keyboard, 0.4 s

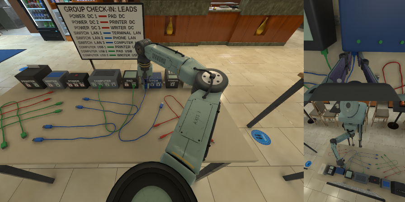R -40 447 574, 0 100 3, 100 0 2, 15. Base. Head 0 46. Camera 1295, 0 72 70, 100 0 0

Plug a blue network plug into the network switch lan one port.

> d1 w1 z16
